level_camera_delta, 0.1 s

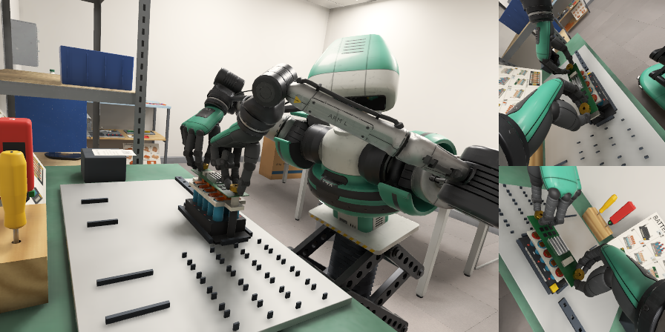R -90 187 733, 1 100 0, -51 1 -86, 17, tips 13 30 124, 24 63 125, 6 61 125, -9 41 58, -21 40 52. L -2 185 592, 0 100 -1, 52 -1 -86, 18, tips 16 -30 124, 23 -64 125, 6 -62 125, -9 -40 59, -21 -40 53. Base. Camera 313, 3 24 97, 99 -13 0

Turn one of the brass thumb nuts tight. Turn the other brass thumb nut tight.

R501498500500555501485t503512497i499495498m500497498r499501499l500501499 L501499500500555501485t500490498i499506498m500503499r500499498l500499498 B500500500
